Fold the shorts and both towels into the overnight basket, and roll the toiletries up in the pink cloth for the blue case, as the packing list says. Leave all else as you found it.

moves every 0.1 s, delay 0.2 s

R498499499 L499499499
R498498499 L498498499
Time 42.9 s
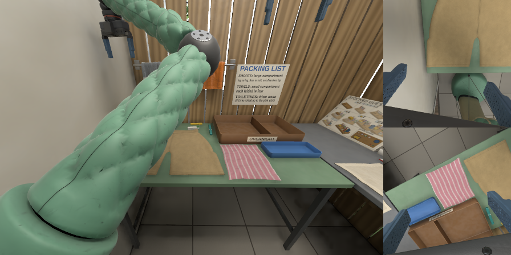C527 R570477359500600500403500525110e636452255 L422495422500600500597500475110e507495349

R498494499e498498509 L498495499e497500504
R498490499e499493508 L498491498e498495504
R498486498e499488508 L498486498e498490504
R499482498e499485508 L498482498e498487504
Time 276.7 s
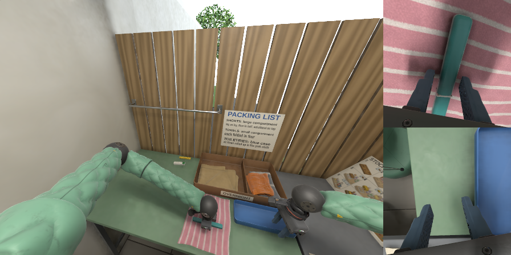C527 R595661325482598501507500600042e694567245 L524702352504599517524483595036e411597372

L499467498e498480505
L499469498501501499505e498482504
L496473502501505500500
L492475507500510502505
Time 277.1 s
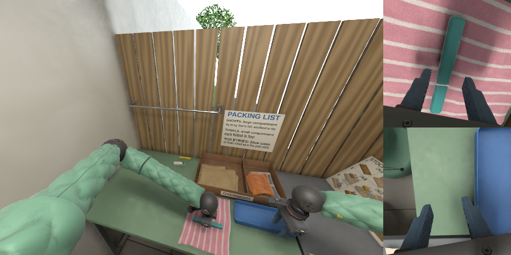C527 R595661325482598501507500600042e694567245 L524694351504598517524483595045e409592373

L487476513500512502500
L483476520501513502505
L478477527501514503500
L474479531500514503506e477469496
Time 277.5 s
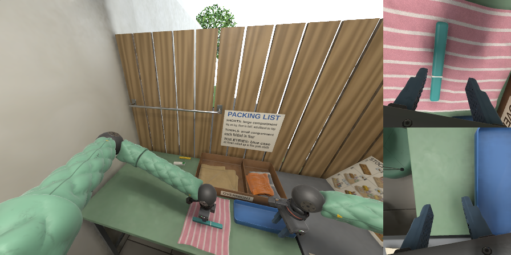C527 R595661325482598501507500600042e694567245 L521683354505598517536482592055e405582374

L472482536500515502500
L472486538501515502507
L473491539501516503500
L475495539501517503507
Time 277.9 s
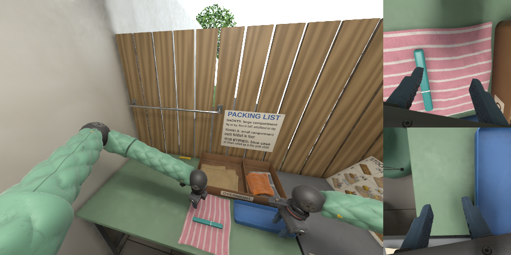C527 R595661325482598501507500600042e695567245 L511674368505598517555483582066e394569371

L478499540500517503500e490487496
L479499543500516503506e495487498
L479499546501517503500
L479500548501517503507
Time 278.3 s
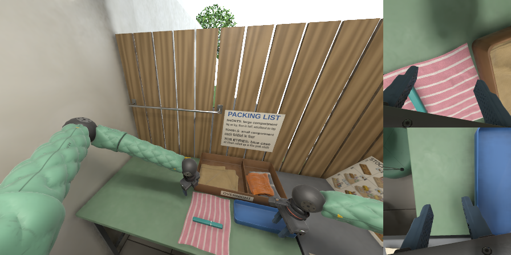C527 R596661325482598501507500600042e695567244 L501672385505599516574485566080e385562368

L480500550501517503500
L481500551501517503507
L482501550501517503500e508498504
L483501550501517503506e512498506
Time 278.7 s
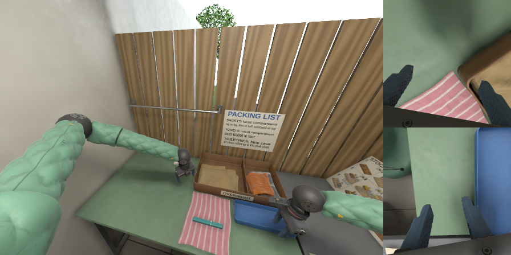C527 R596660325482598501507500600042e695567244 L493672405504599516589489545093e382558366

L484501549501517503500
L484502547500516502504
L485502544500514502500
L487503541501512502500
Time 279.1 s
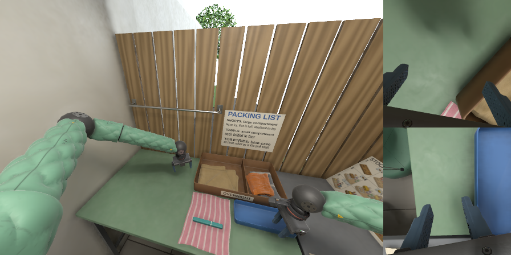C527 R596661325482598501507500600042e695567244 L486674427504599515597493521106e385557367

L489508538501510502500
L489513537500507501500
L490517535500506501500e527520511
L491521533501506501500
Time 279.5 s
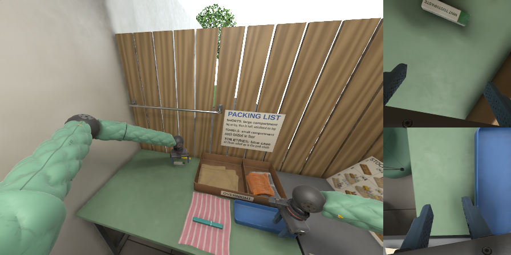C527 R596660325482598501507500600042e695567244 L481676445504599514600495503110e389561369

L492522531501505501500
L493521528500504501500
L494519525500504501500
L495517521501504501500
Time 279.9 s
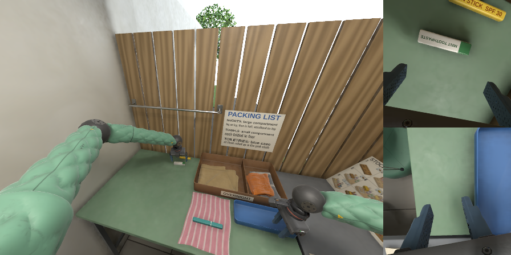C527 R596661325482598501507500600042e695567244 L477685460504599514600497494110e397568372

L496510513501503500500
L498503504
hold
L499498498
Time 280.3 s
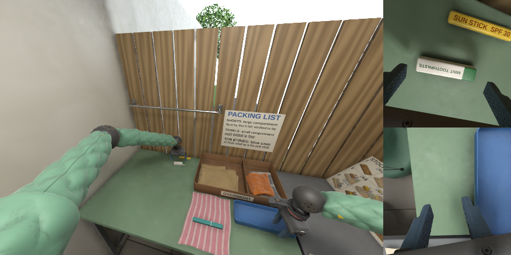C527 R595661324482598501507500600042e695567243 L475693469504599513599498489110e404576373

hold
hold
L499500499
L499502500500499500500
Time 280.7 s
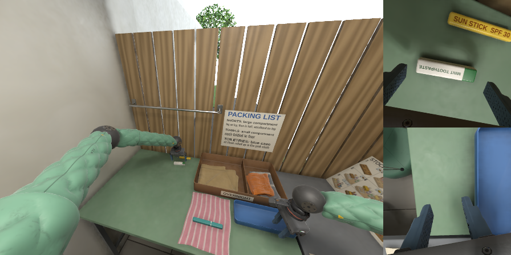C527 R596661324482598502507500600042e695567244 L475693469504599513599498489110e404576373

L500504500
L500504500500499500500
L499504500
L499504500500499500500
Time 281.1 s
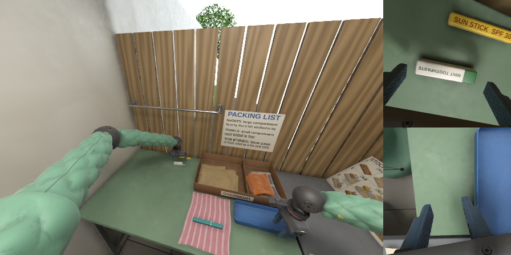C527 R595661324482598501507500600042e695567244 L475694469504599513599498490110e404577374

L500504499
L500504499
L499504499
L499504499
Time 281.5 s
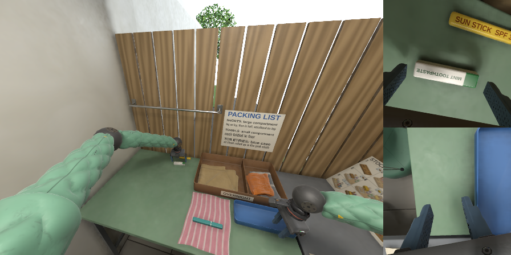C527 R595661324482598501507500600042e695567243 L475696470503599513600498491110e406579374

L499504500
L499505499
L499505499
L499504499
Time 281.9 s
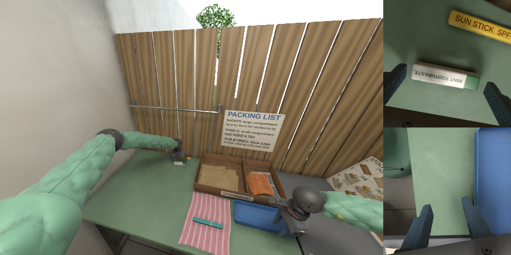C527 R595661324482598501507500600042e695567244 L475699470504599513600498491110e407580374

L499504499
L499504499
L499503499
hold
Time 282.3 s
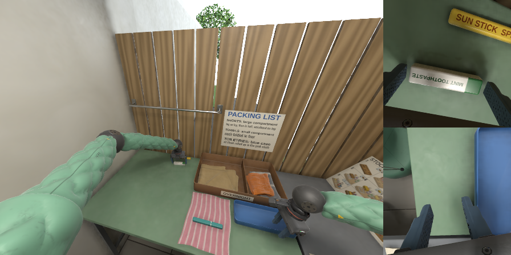C527 R595661324482598501507500600042e695567243 L475701470504599513600498491110e408582374

L498499499
hold
hold
L499498499500499500497
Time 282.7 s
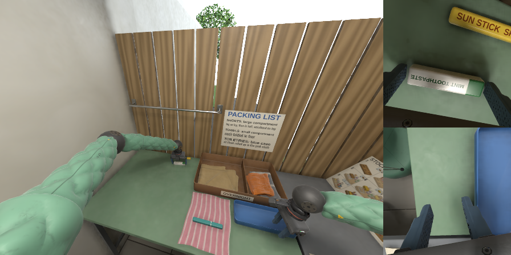C527 R595661324482598501507500600042e695567243 L475703470504599513600498491110e408583374

hold
hold
hold
L499499499500501500497
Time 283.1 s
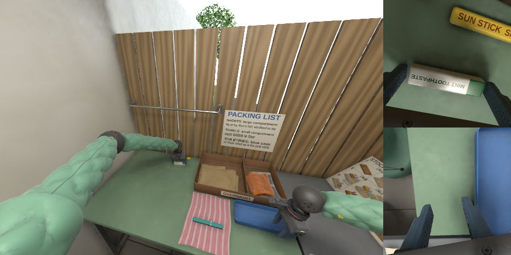C527 R595661324482598501507500600042e695567243 L475703470503599513600498492107e408583374

hold
L499498499501500500497
hold
L499498499500500500497
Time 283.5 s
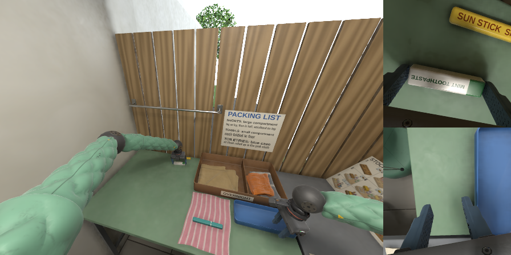C527 R595661324482598501507500600042e695567243 L475703470503599513600498491101e408583374

hold
hold
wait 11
L499487498
L499475496e501490502
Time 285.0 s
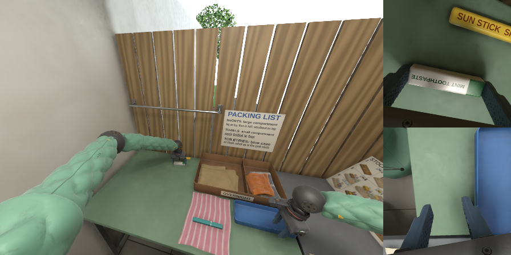C527 R595661324482598501507500600042e695567244 L475703470503599513600498491099e408583374

L498470494e498486502
L498474491
L498476486
L498478481
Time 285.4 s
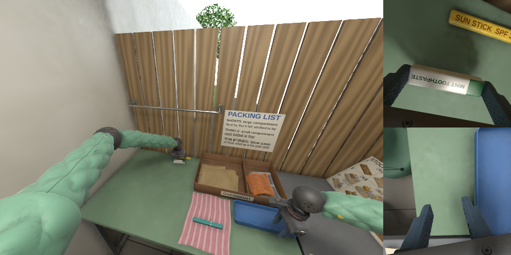C527 R595661324482598501507500600042e695567243 L475695469503599514600498491099e405577373

L498480472
L498480465
L499480457
L500482451e480485492
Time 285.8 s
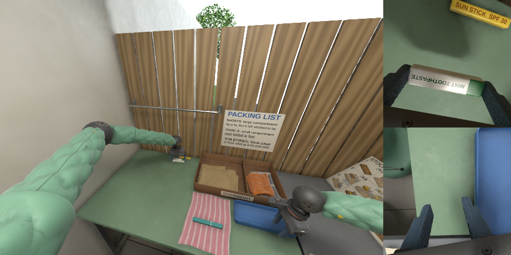C527 R595661324482598501507500600042e695567243 L475686461503599514600498491099e396569372

L500486447e482485492
L502488446
L505492449499501500500
L507498451499502500500
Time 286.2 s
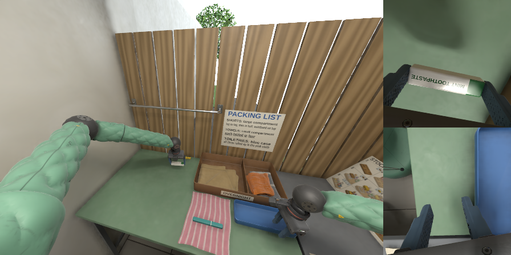C527 R596660324482598501507500600042e695567244 L475679441503599514600498491099e385560367

L512498453500503500500
L515499452500503500500e502500502
L520499452499504500500e508501505
L523499451499504500500e512501506
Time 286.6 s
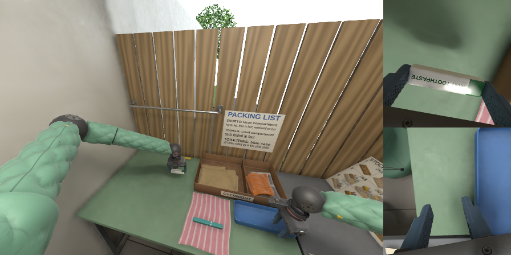C527 R596661325482598501507500600042e695567244 L479678421504599514599498489099e379559364

L526499451500504500500
L528498452500504500500
L529499455499504500500
L530500456499504500500
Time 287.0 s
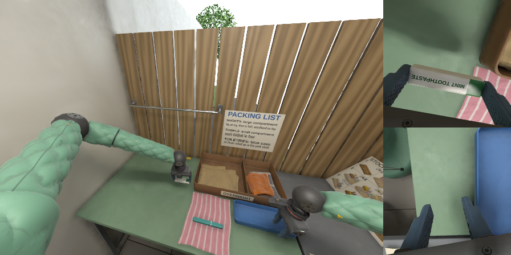C527 R596661325482598501507500600042e695567244 L489677400504599514599498483099e381557365

L529499459500504499500e526505512
L528499461500503499500
L529502462500502500500
L530507464
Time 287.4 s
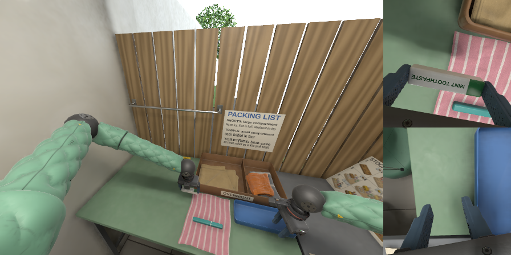C527 R596661325482598501507500600042e695567244 L501677382505599513597498477099e389559369

L531511466
L530515469e540518512
L526517474
L520518480
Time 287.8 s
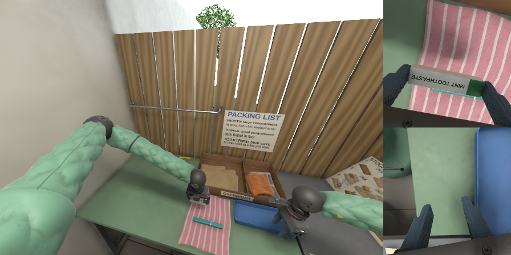C527 R595661325482598501507500600042e695567244 L514680367505599513597498476099e402565374

L513519487
L509521492
L505524495
L502523497
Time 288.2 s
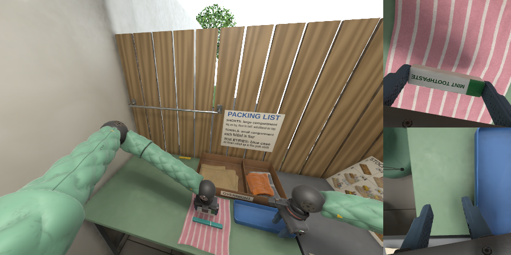C527 R595661325482598501507500600042e694567245 L523688359505599513597498476099e413572377

L500515498
hold
hold
hold
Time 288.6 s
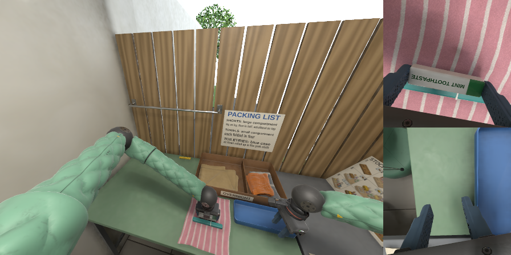C527 R595661325482598501507500600042e694567245 L526698357505599513597498476099e417579377

L500500499
L500502500
L501504500
L499499499
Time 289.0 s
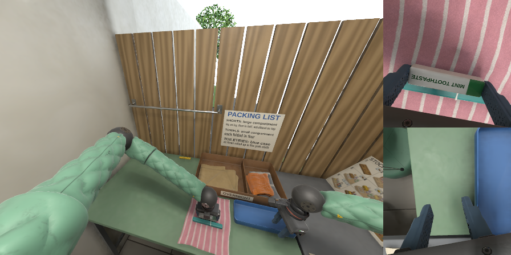C527 R595661325482598501507500600042e694567245 L526698357505599513597498475099e417579377

L498497499
L498497500500500499500
hold
hold
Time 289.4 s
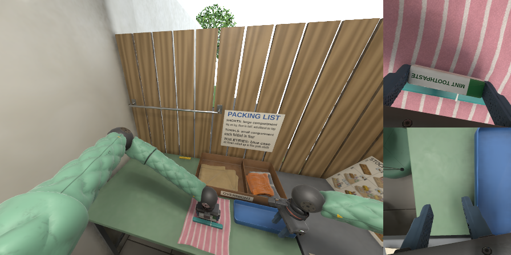C527 R595661325482598501507500600042e694567245 L526698357505599513597498475099e418580377

hold
hold
L501499501
L501500503
L501500502
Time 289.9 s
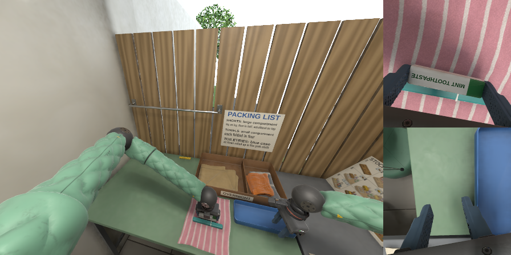C527 R595661325482598501507500600042e694567245 L526698358506599513597498475099e417580377

L500501500
L499503499
L498504499
L499504499
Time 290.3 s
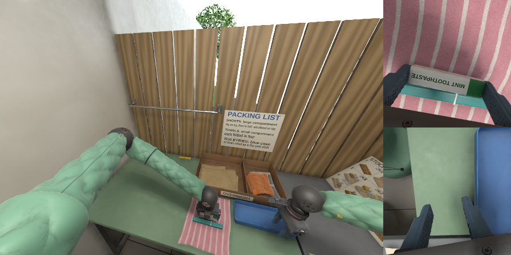C527 R595661325482598501507500600042e694567245 L527699359506599513597498475099e418580377

L499504499
L499504498
L498502498
L498501498
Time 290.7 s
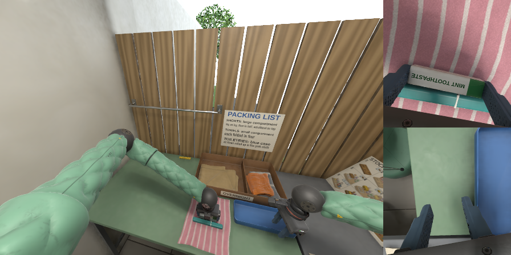C527 R595661325482598501507500600042e694567245 L526701358506599513597498475099e418582377

hold
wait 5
L500499499
hold
hold
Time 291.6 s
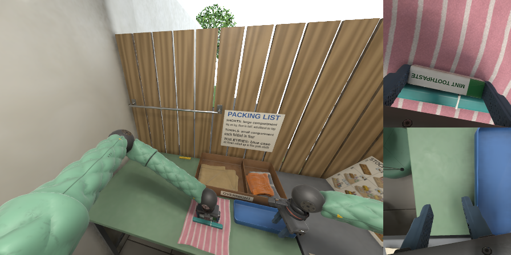C527 R595661325482598501507500600042e694567245 L526702358506599513597498475099e418582377

hold
L499499500500500500510
hold
hold
hold
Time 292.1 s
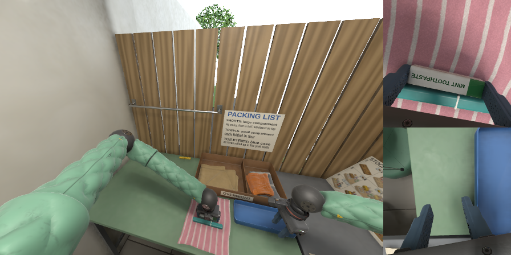C527 R595661325482598501507500600042e694567245 L527702358505599513597498475099e419582377

hold
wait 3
L498487498
L498475498
L498470499500498499500
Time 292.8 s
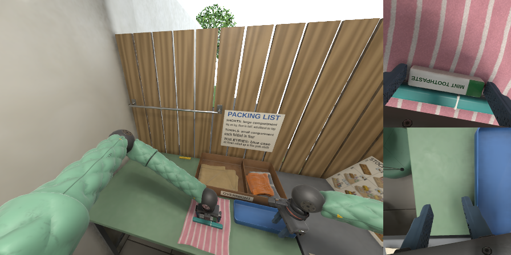C527 R595661325482598501507500600042e694567245 L526702358505599513597498475109e419582377

L497471501500496499497
L492473505500493499500e489484500
L486473510501489499500
L478473515502487498497
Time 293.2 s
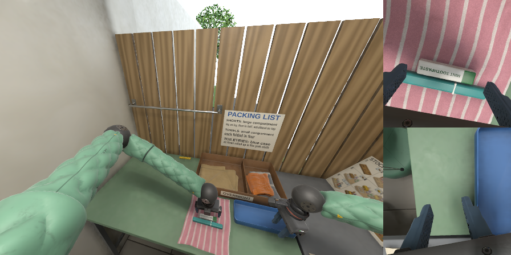C527 R595661325482598501507500600042e694567245 L526690358506599513598497479109e415576377

L472473520502486498500
L467474526502486497497
L466478529502485497500
L467485531501484497497e468492487
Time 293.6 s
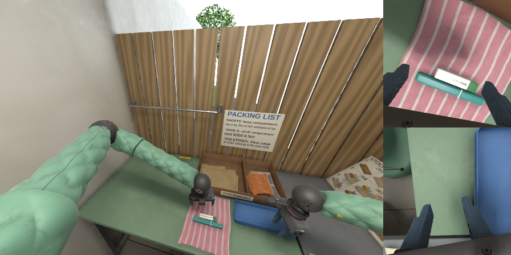C527 R595660325482598501507500600042e694567245 L516679366506598517600494499100e403569375

L470491532501483497500e472496488
L474496534501483497497e478500490
L476499535501484496500e480503490
L478498540502483495497e483502491
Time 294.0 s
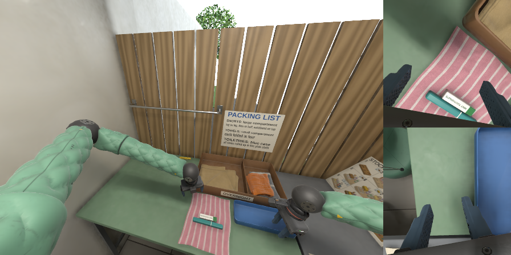C527 R596661325482598501507500600042e695567245 L504674380506598520597490522094e387566369

L478499543502483495500
L479500547501482495497
L481500549501482495500
L483500551502482495497
